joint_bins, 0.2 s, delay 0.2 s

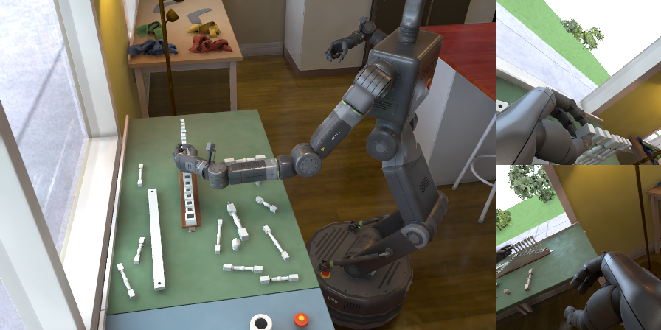R joints 0 52 17 105 111 -76 13, 371 -294 1077, -22 84 -50, 97 25 0, 24, tips 15 27 124, 24 66 125, 6 66 125, -10 40 66, -22 39 59. L joints 23 28 33 52 97 -50 -4, 568 529 966, 71 -70 -8, -71 -71 0, 8, tips 19 -35 124, 26 -59 125, 3 -56 124, -10 -43 56, -22 -42 51. Torso joints 376. Base. Camera -414 1511 1893, 46 -66 -59, -82 -58 0

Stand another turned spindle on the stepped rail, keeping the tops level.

128 128 128 128 128 128 128 65 128 128 128 128 128 128 128 128 128 128 128 128 128 128 128 128 128 128 129 128 128 129 18 131 143 134 131 120 131 125 121 131 128 128 128 128 128 128 128 128 128 128
